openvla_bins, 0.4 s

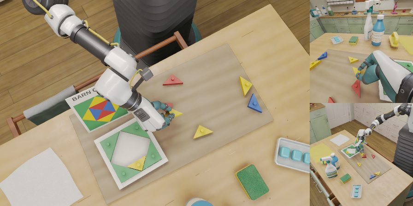R 48 35 896, 58 -4 81, 38 89 -23, 4, tips 15 29 124, 17 51 125, 7 45 64, -10 42 57, -22 41 52. Base. Camera 1850, 0 -25 -97

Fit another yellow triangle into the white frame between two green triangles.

59 160 121 128 122 108 0 128 128 128 128 128 128 128 128 128 128 128 128 128 128 128 128 128 128
